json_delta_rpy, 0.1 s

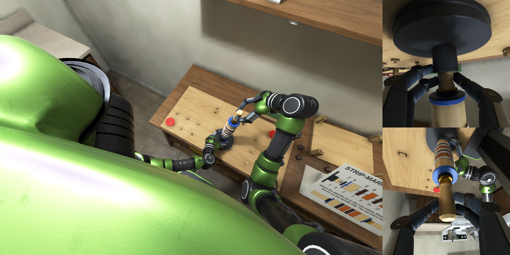R 468 -5 367, -23 48 -85, -91 -42 1, 23, tips 0 -20 145, 12 20 147, -12 20 146. L 461 3 82, 80 -37 -47, 50 85 17, 25, tips 0 19 145, 12 -28 146, -12 -17 145. Base. Camera 86 29 931, 35 20 -92, 50 -87 0

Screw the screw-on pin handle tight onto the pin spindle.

{"right": {"position": {"x": -0.9, "y": 0.0, "z": -0.1}, "rotation": {"roll": 0.0, "pitch": 0.1, "yaw": -12.0}, "grip": 0.05, "thumb": {"thumb_x": 0.0, "thumb_y": 1.2, "thumb_z": -0.5}}, "left": {"position": {"x": -0.5, "y": 0.0, "z": 0.3}, "grip": 0.08}}
